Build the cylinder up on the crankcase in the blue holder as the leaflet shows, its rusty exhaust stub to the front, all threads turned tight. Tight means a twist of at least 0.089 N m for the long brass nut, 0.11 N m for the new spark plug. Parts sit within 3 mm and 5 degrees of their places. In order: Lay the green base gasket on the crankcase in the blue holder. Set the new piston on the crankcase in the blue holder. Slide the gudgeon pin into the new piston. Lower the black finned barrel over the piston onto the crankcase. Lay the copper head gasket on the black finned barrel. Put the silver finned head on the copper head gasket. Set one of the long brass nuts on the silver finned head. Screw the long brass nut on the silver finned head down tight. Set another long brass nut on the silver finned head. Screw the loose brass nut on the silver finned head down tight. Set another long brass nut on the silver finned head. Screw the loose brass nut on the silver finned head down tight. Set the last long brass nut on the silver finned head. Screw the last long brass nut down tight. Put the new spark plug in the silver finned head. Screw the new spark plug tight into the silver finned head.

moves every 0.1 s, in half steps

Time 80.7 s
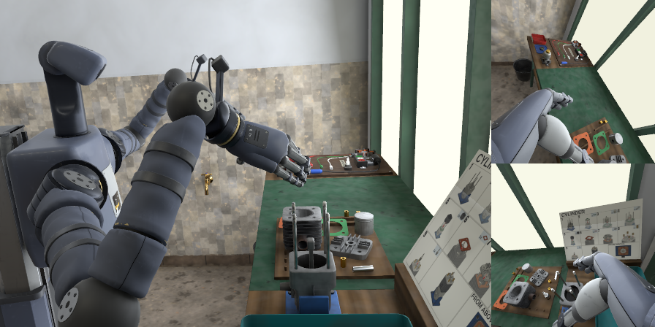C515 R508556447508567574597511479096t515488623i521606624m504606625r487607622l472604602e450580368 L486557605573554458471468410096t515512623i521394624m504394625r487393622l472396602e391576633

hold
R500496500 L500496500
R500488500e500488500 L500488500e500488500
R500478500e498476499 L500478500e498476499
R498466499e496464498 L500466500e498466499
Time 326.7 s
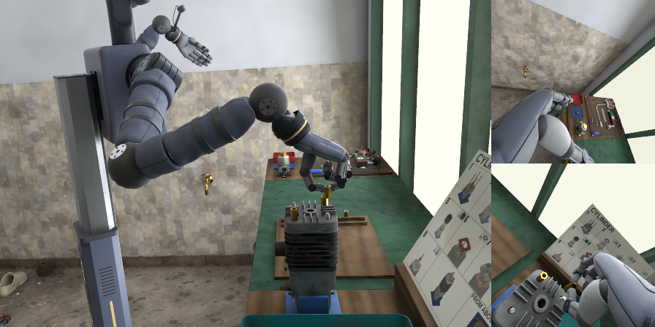C515 R535578457503600498600497507003t519534606i520557609m506545563r489543556l478542551e437558466 L458509719582554483502468405096t515512623i521394624m504394625r487393622l472396602e358527715

R496528480504504506500
R500516496
hold
hold
hold
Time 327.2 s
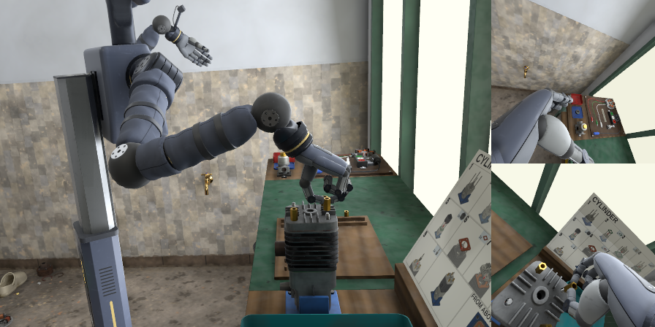C515 R535582454500600500600500506003t519533607i520557609m506545563r489543556l478542551e437558466 L458509719582554483502468405096t515512623i521394624m504394625r487393622l472396602e358527715

R501508498
R502514496
R501512498
R500508500
R499508502
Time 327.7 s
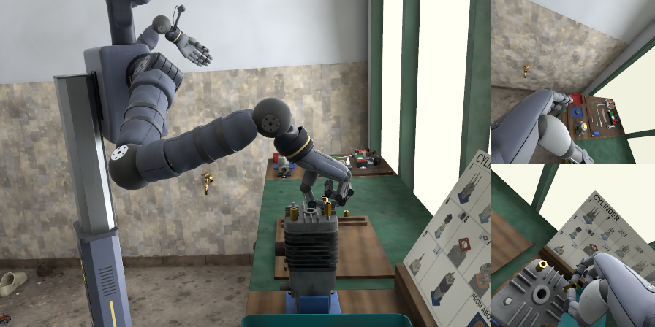C515 R535584454500600500600500505003t519533607i520557609m506545563r489543556l478542551e437559467 L458509719582554483502468405096t515512623i521394624m504394625r487393622l472396602e358527715

R499508502
R500506500
hold
hold
R498502499499542502500t501509496i501491494
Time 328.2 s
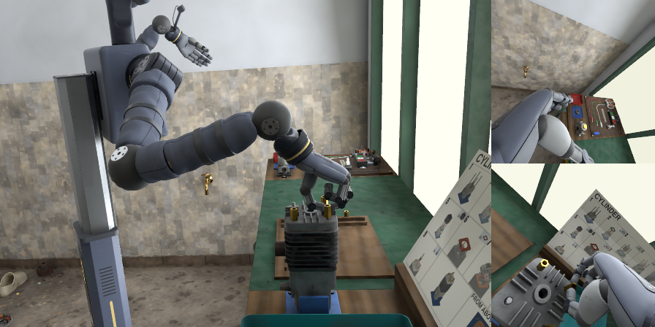C515 R535585454500600500600500505003t519533607i520557608m506545563r489543556l478542551e437560467 L458509719582554483502468405096t515512623i521394624m504394625r487393622l472396602e358527715

R496502500499586502500
R497502501500604500500
R497502503500606500500i501490494
R498500504500606500500
R498500504500604500500
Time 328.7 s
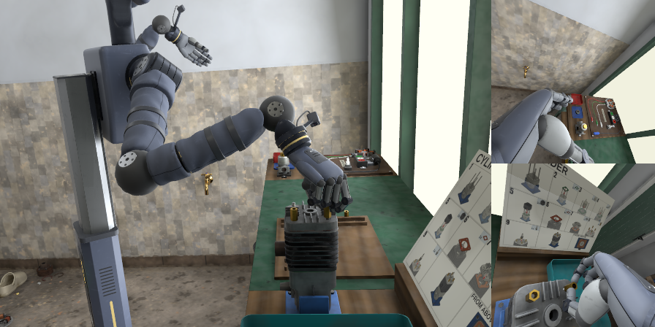C515 R534586454500600500573500432003t519534606i520557608m506545563r489543556l478542551e441563469 L458509719582554483502468405096t515512623i521394624m504394625r487393622l472396602e358527715

R500502504500604500500
R500500504499602502500e585490506
R501500503499588502500e573470494
R502500501499572502500e551414464
R501500503500564500500e544372452
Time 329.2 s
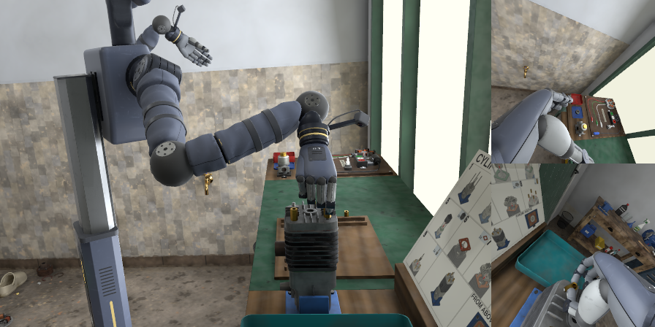C515 R534586454500600500488500401003t519534607i519557608m506545563r489543556l478542551e459556467 L458509719582554483502468405096t515512623i521394624m504394625r487393622l472396602e358527715

R502500501500574500500e557360467
R502500501502590501500e575372490 Le502504501
R504500502501574503500e566414506
R505500502501536503500
hold
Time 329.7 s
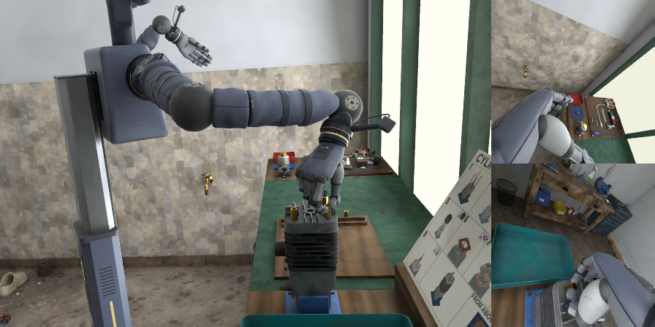C515 R534586455500600499434499425003t519534606i519557608m506545563r489543556l478542551e472530464 L458509719582554483502468405096t515512623i521394624m504394625r487393622l472396602e358527715

hold
Rt500508496i501491495
Rt500504498i500495498
R503500499500490500500t500499500i501500500
R503500499501450498500t500498500i500501500
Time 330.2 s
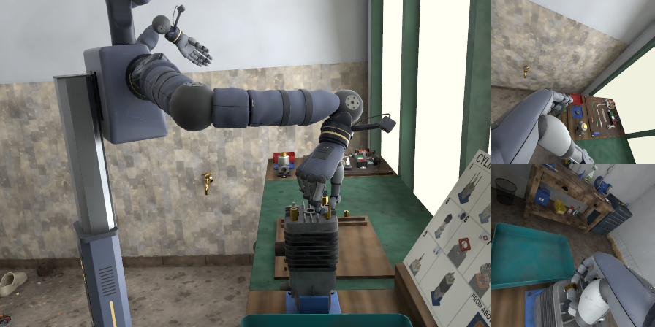C515 R534586455500600500436499423003t519533606i519557609m506545563r489543556l478542551e472530463 L458509719582554483502468405096t515512623i521394624m504394625r487393622l472396602e358527715

R501502498503410499500t500497501i500503500e430548484
R499500497502392501500t501496500i500503499e414562487
R499498497500390500500t500497500i499506499m500499503r500499502l500499502e403572495
R501498498498390499500t499499499m500499506r500499503l500499503e401586510
R503500499498388499500t499500500i499502500r500500505l501498506
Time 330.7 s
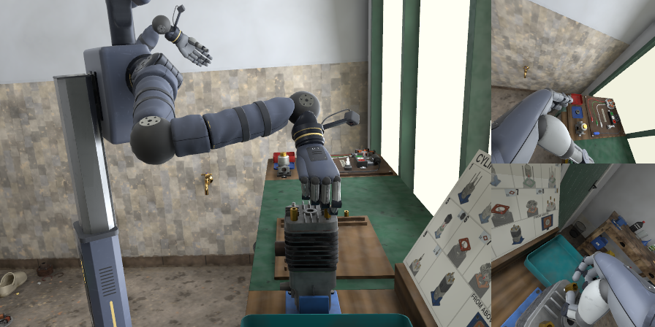C515 R534585454500600500525501403010t519529606i518564608m506544566r490542558l478541552e449548462 L458509719582554483502468405096t515512623i521394624m504394625r487393622l472396602e358527715

R503502499500388500500m500500506r500500505l501499504
R501502498500390500500m500500505r500499503l500500503
R501502498501396498500m500500505r500500502l500500502
R501502498503400499500r500500502
R503500499503404499500l501500502
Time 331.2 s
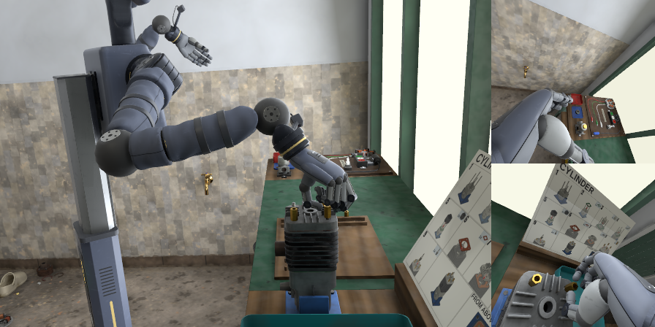C515 R534586454499600499595501469010t518529607i518564608m506544574r490541563l478540558e432550463 L457509719582554483502468405096t515512623i521394624m504394625r487393622l472396602e358527715

R504500500503406499500r500500502e512496497
R504500500503406499500t499500500l501500501e540518505
R504500502500400500500r500499501e564526509
R503500503500394500500r500499501l500499501
R503500503500390500500
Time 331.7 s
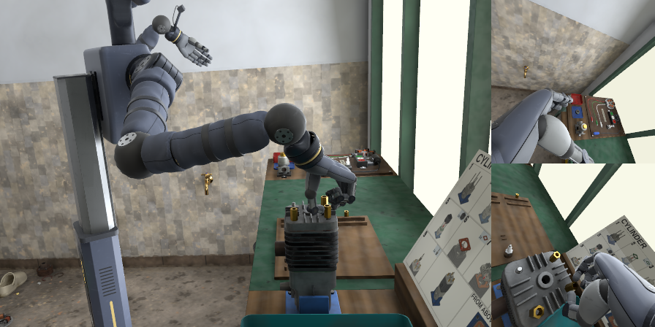C515 R535586454499600500582500557010t517529607i518564608m506544574r490541565l479539559e444552463 L458509719582554483502468405096t515512623i521394624m504394625r487393622l472396602e358527715

R504500502500390500500
R501500503500388500500
R501500503500390500500e602424507
R501498503500398500500
R499498502500408500500e587420522
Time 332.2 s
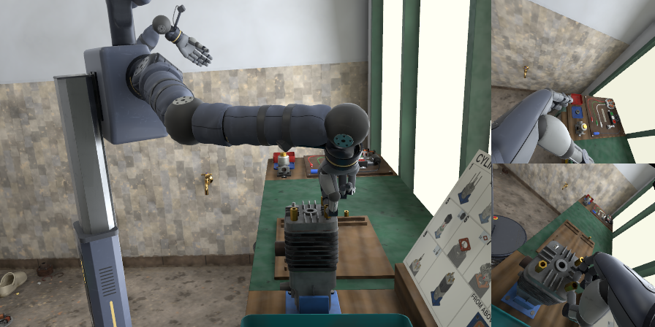C515 R536586455499600500495500600010t517529607i518564608m506544574r490540566l478539560e471535464 L458509719582554483502468405096t515512623i521394624m504394625r487393622l472396602e359527715

R498496499501440498500
R496500498500476500500
hold
hold
hold
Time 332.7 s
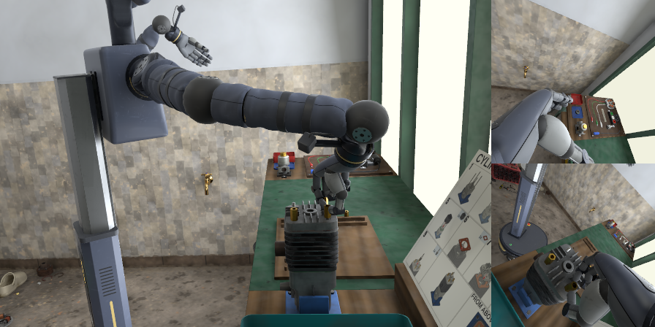C515 R535586455500600500468500595010t517529607i518564608m506544574r490540566l478539560e478527466 L458509719582554483502468405096t515512623i521394624m504394625r487393622l472396602e358527715

hold
hold
hold
R500500500
hold
